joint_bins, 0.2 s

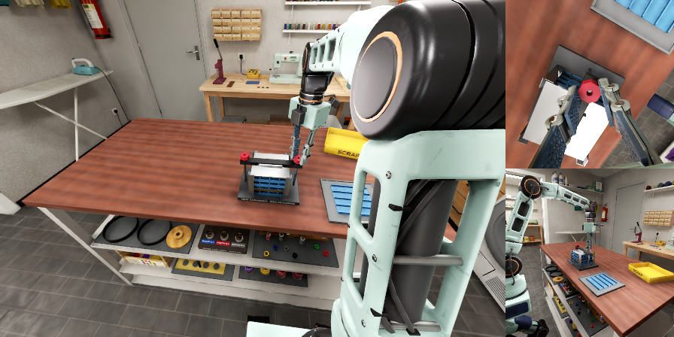R joints -13 17 -11 86 3 77 -129, 517 43 156, 0 0 -100, -75 -66 0, 28. Torso joints 233. Base. Head 6 40. Camera 4 144 519, 76 8 -64, 11 -99 0

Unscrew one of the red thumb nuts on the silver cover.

139 127 143 128 122 128 41 36 128 128 128 128 128 128
